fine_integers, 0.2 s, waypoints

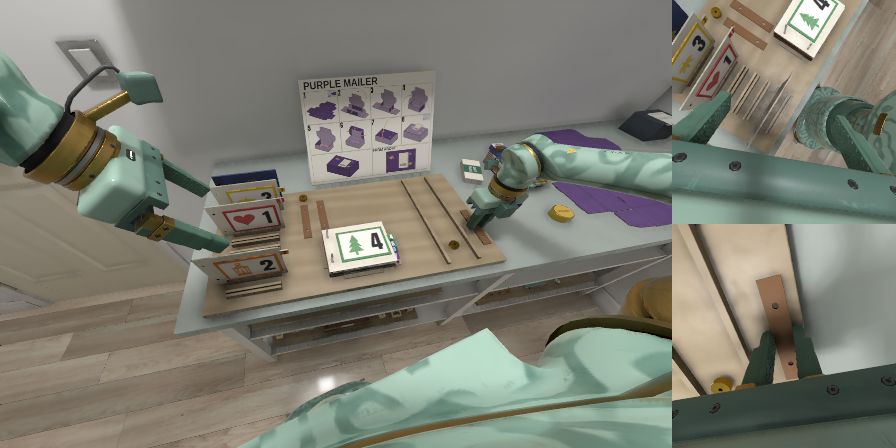R 373 -520 30, 1 0 -100, -18 -98 0, 21. L 416 68 266, 8 -46 -88, -99 -17 0, 110. Base. Head -21 51. Camera 154 -27 505, 58 -22 -78, -36 -93 0
37288,-52023,3011,31279,-2822,180,2096,41563,6806,26649,21281,-17918,5294,11000,0,0,0,-3662,8941

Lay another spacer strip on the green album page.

37361,-51941,3613,31420,-2779,113,47,41581,6834,26618,21281,-17917,5290,11000,-38,22,-7,-3575,8950
